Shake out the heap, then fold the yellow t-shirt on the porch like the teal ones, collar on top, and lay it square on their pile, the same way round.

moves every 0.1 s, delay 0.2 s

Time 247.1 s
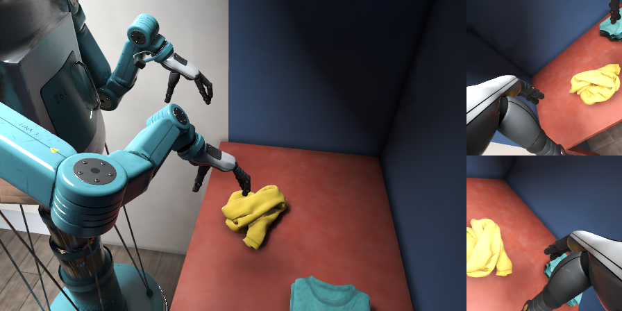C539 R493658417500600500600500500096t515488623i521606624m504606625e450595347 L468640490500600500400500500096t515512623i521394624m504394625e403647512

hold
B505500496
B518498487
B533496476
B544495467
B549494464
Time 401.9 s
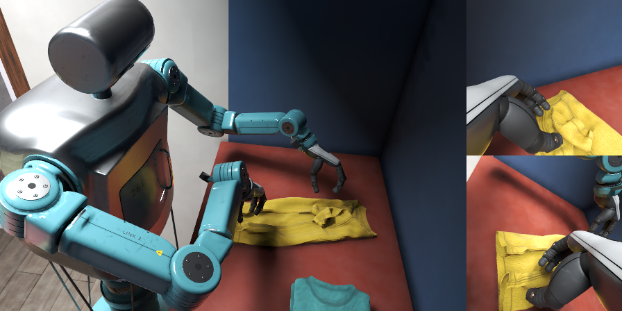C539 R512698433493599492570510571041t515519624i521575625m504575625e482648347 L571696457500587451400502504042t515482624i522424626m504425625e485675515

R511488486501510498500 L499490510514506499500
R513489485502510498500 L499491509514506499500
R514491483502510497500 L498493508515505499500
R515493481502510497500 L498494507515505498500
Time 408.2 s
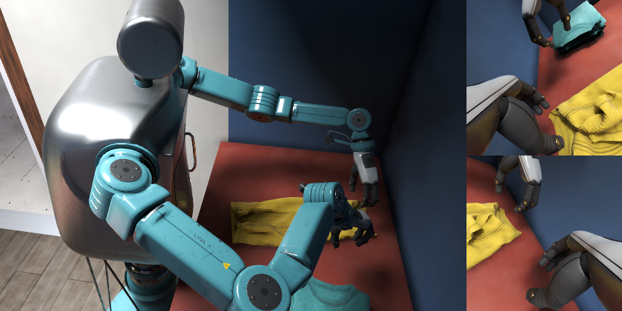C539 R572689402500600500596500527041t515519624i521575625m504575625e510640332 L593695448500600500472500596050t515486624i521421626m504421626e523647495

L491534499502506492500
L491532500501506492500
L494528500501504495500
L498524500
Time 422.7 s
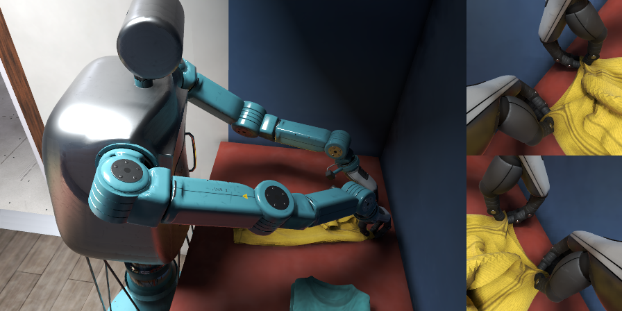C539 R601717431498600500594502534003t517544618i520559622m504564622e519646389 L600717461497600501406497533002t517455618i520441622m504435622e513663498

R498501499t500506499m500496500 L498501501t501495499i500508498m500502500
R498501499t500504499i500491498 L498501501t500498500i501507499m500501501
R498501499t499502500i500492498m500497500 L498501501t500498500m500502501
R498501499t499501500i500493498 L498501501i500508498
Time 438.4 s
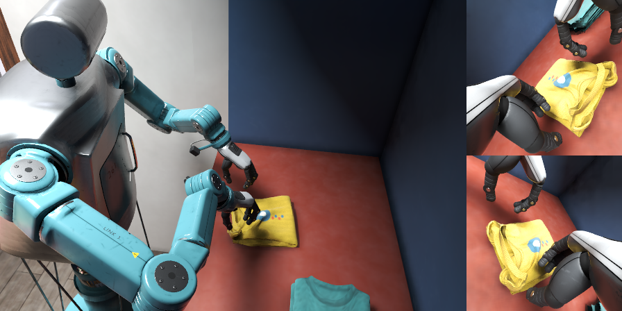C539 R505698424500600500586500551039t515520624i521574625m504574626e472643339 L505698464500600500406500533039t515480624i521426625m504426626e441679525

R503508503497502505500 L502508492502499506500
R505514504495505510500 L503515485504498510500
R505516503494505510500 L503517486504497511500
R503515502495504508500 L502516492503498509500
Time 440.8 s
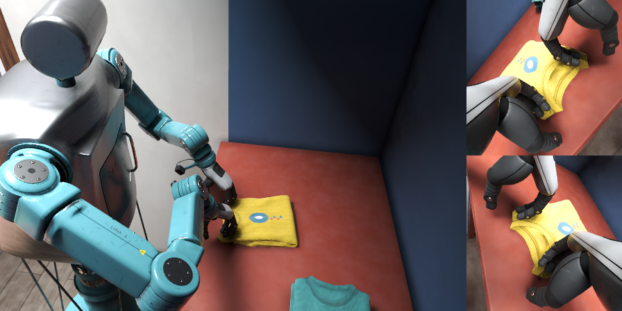C539 R488713427485599492588517544039t515520624i521574625m504574626e472651346 L488713459484599505406483529039t515480624i521426625m504426626e434684522

hold
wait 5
R500495500t500498500i500502500m500502500 L500494500t500502500i500498500m500498500
R501489500t500497500m500503500 L500488500t500503500m500497500
R502484500501499499500t500497500i500503500m500503500 L501484500500499499500i500497500m500497500
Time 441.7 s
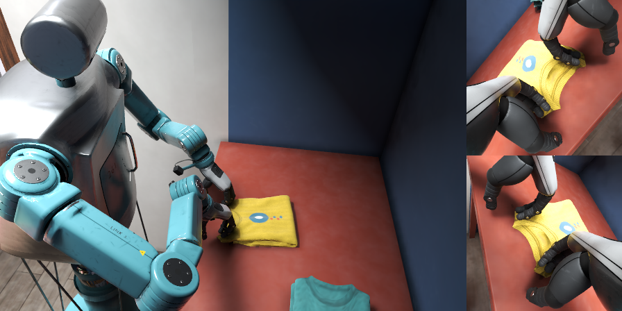C539 R487713427485599492588517544039t515520624i521574625m504574626e472651346 L487713459484599505406483530039t515480624i521426625m504426626e433684522

R503482500501497498500 L503482501499498498500t500502500
R507482498502496497500t500498500i500502500m500502500 L508482503499498496500t500502500i500498500m500498500
R513483497502496496500t500498500i500502500 L514484505499498495500t501503500i500498500m500498500
R520486495503496495500t500497500i500502500m500502500 L520486507499498495500i500498500m500498500
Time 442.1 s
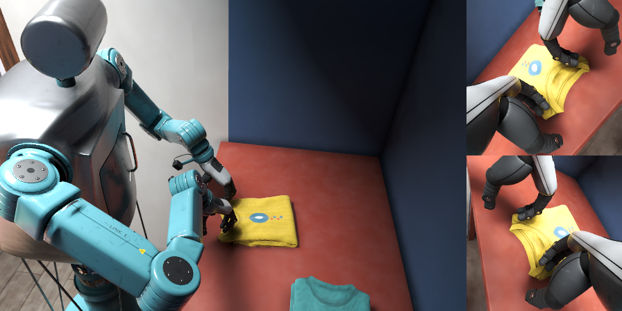C539 R488708427486599493588516546045t515517624i521576625m504577626e473648345 L487708459485599505406484529044t515483624i521423625m504423626e435683521

R523488495503496496500i500502500m500502500 L524488508498498495500t500502500i500498500m500498500
R522492495502497497500t500498500i500502500 L522492508499498496500t500502500i500498500
R517495496501497497500 L517496506499499497500
R510498497 L510498503
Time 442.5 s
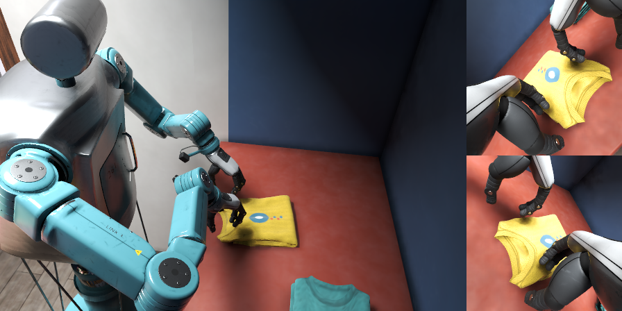C539 R495701425492600496585509551049t515515624i521579625m504579626e473644341 L494701462492600502404491526049t515485624i521421625m504421626e439682522

R504499499
hold
hold
L500499500
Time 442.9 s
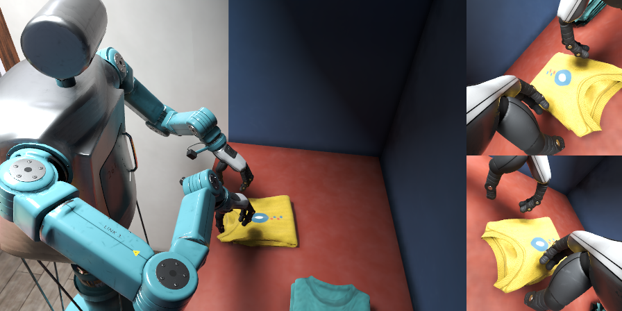C539 R501699424496600497584506554052t515514624i521580625m504580626e473642339 L500700464495600501403495525052t515487624i521420625m504420626e440681523

R499495500e498497500 L500494500e499496498
R499486500e496487500 L500486500e496490495
R500478500e496477500 L499479500e494484493
R500474500e496473500 L499474500e496481492
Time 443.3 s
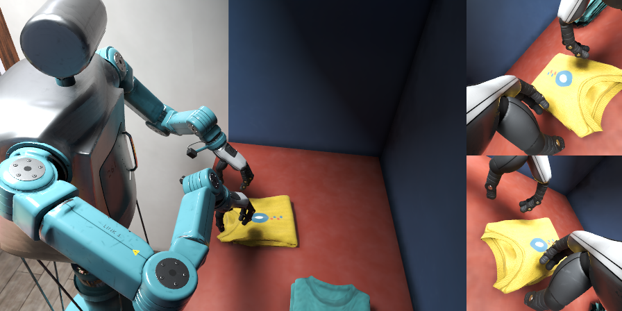C539 R501698424496600497584505554052t515514624i521580625m504580626e473642339 L501698464495600501403495525052t515487624i521420625m504420626e440680523

R500475500e496474500 L500474500e497480493
R500477500e496475500 L501477500e496480494
R500479500e496476501 L500480500e495481495
R500482500e496478501 L500483500e494482495
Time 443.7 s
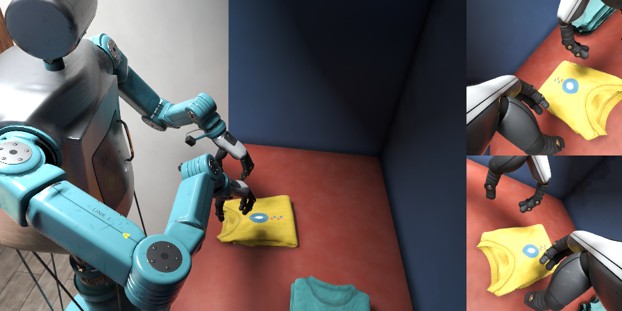C539 R501687424496600497584505554052t515514624i521580625m504580626e471631340 L500687464495600501403495525052t515487624i521420625m504420626e439673520

R500489500e495483501 L500489500e491484495
Le493492496
hold
hold
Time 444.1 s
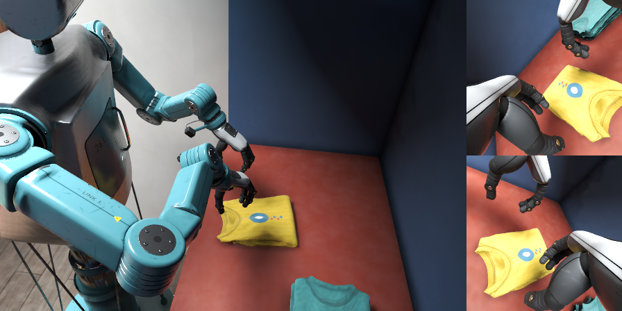C539 R501681424496600497584505554052t515514624i521580625m504580626e469622340 L500681464495600501403495525052t515487624i521420625m504420626e436665517

hold
hold
B501498503
B502492513
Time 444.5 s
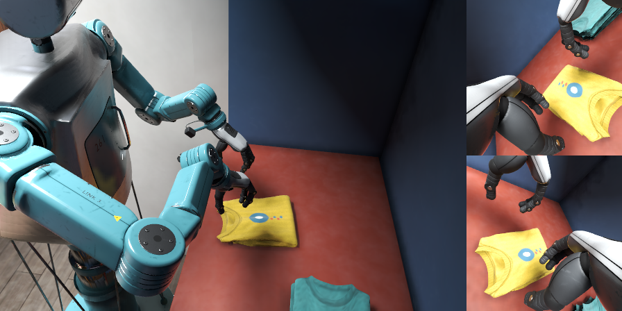C539 R501681424496600497584506554052t515514624i521580625m504580626e469622340 L500681464495600501403495525052t515487624i521420625m504420626e435665517

B505483529
B507475546
B509468557
B511464563
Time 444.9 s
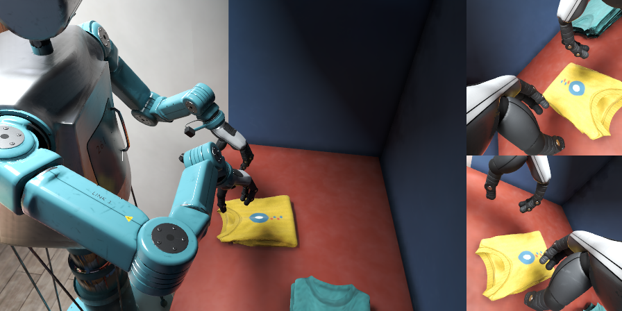C539 R502681426496600496580505559052t515514624i521580625m504580626e474622340 L499681466495600501402495519052t515487624i521420625m504420626e432665515

B511464564
B510467559
B509472550
B506480536
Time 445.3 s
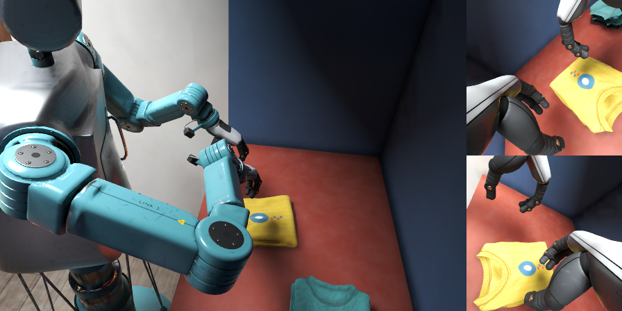C539 R506681430496600496569506572052t515514624i521580625m504580626e495622342 L497681469495600500400495502052t515487624i521420625m504420626e421665506

B503490519
hold
hold
hold
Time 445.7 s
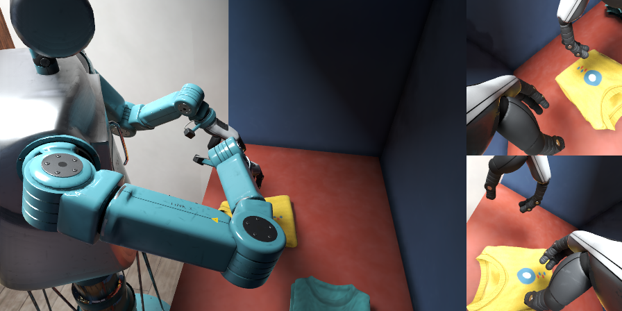C539 R509681434497600496560506580052t515514624i521580625m504580626e507622345 L495681472495600499401495490052t515487624i521420625m504420626e415665499

hold
hold
hold
R500502499500499500500 L501502499500497500500
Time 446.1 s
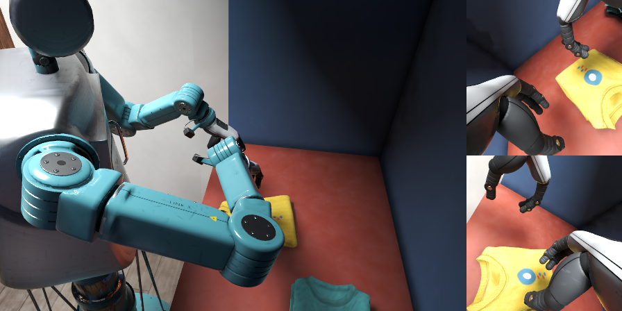C539 R509681435497600495560505580052t515514624i521580625m504580626e507622345 L495681472495600499401495491052t515487624i521420625m504420626e415664500

R500505498501497500500 L502504498500493500500
R499508497502495499500 L504507496499488501500
R499509497502494499500 L505509495499485501500
R499509497502494499500 L505510494499484501500
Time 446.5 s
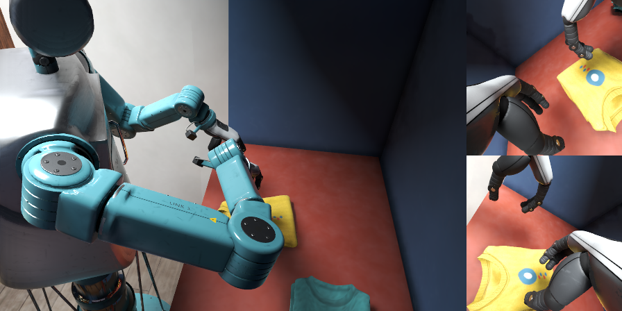C539 R509682434497600496558505581052t515514624i521580625m504580626e507622344 L495682471495600499402495483052t515487624i521420625m504420626e416665498

R500510496502494499500i500499500 L505511495500484501500t500499500i500501500
R499511496502493499500 L505511495500484501500
R499510496502493499500 L505510495499484501500e508501489
R499510496502493500500 L505510495499484501500e510498494
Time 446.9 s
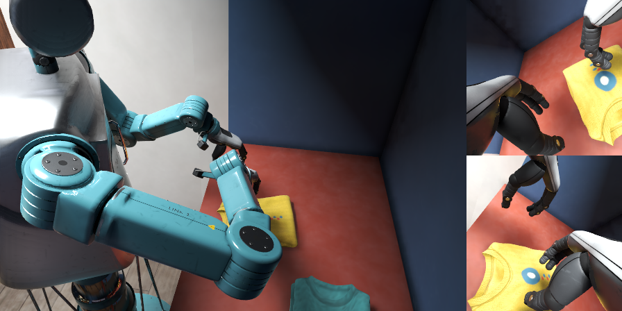C539 R508686433499600499550501586052t515514624i521580625m504580626e506624341 L498686469494600496408493461051t515486624i521420625m504420626e418667491

R499510496502494500500t500501500m500499500 L505510495500484501500m500501500e510499491
R499510496502494499500 L505510495500484501500e508501485
R499511496502493499500 L505510494499484501500e507502482
R500510497502493499500 L505510494499483501500e507501482
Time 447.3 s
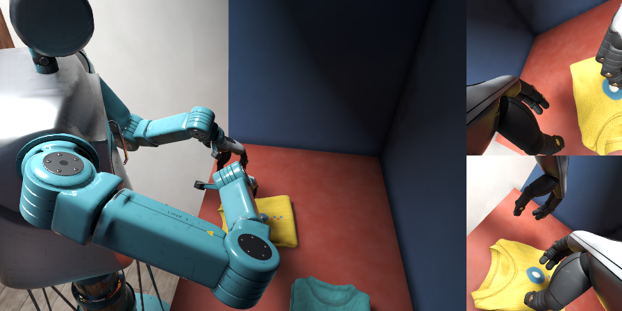C539 R508690431500600502541498591051t515514624i521579625m504579626e505625338 L500691467493600494420491440050t515486624i521421625m504420626e422668486

R500510497502494499500 L505510495499483501500t500499500
R499510496502494500500 L505510495499484501500i500501500
R499510496502493500500 L505510495500484501500
R500510496502493499500 L505510495500484501500
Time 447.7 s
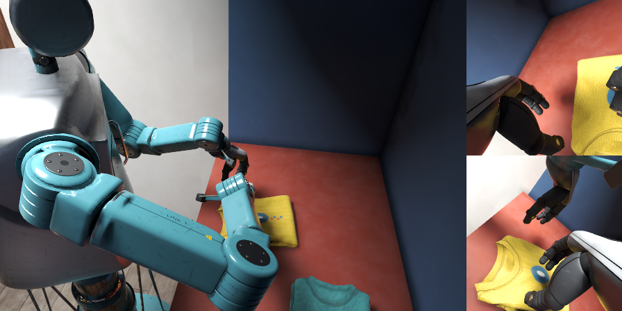C539 R508695430501600505532495595050t515514624i521579625m504579626e504626335 L502695464494599490438488423050t515486624i521421625m504421626e425668478

R500510496502494499500m500499500 L505510495499484501500m500501500e511496489
R499511496502494499500t500501500i500499500 L505510494499484500500e513495495
R498510497502493499500 L505509495500485501500e513494496
R499508498502494500500 L504507496500487501500e511494496
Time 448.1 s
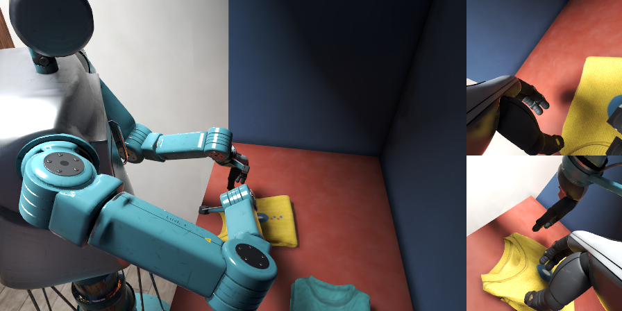C539 R508699428502600508523492597050t515514624i521579625m504579626e504626334 L504699462495599488458487410049t515485624i521421625m504421626e429667472

R500505498501496500500 L502505497499491500500e508495498
R500503499 L501503498499495500500
hold
hold
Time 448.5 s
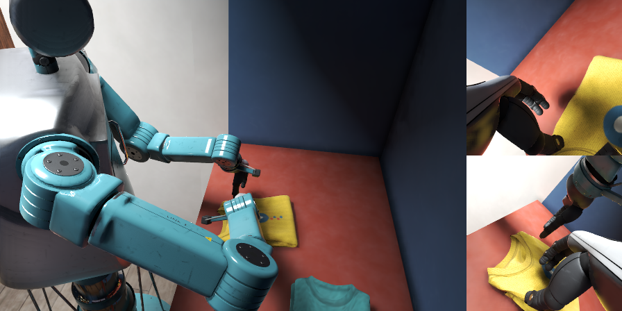C539 R507702427501599510515490598049t515515624i521579625m504578626e504625334 L505702460496599487474486404049t515485624i521421625m504422626e434665470

hold
R501507500 L502507501e502499505
R502513500 L503514501e503498509
R502517500 L502517501e503498510
R501518500 L501518500e502498509
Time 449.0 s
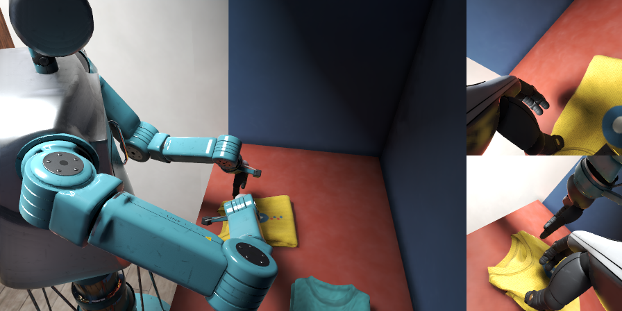C539 R507704427501600510516490598049t515515624i521579625m504578626e504626334 L506704460496599486474486404049t515485624i521421625m504422626e434664471

R500517500 L500517500e500499505
R500514500 L500514500
R500512500 L500511500
R500509500 L500509500
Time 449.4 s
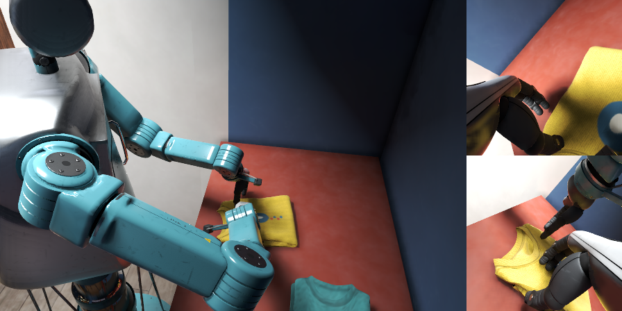C539 R508711427501600510515490598049t515515624i521579625m504578626e502630336 L506711460496599486474486404049t515485624i521421625m504422626e435663474

R500506500 L500506500
R500505500 L500504500
hold
L500501500
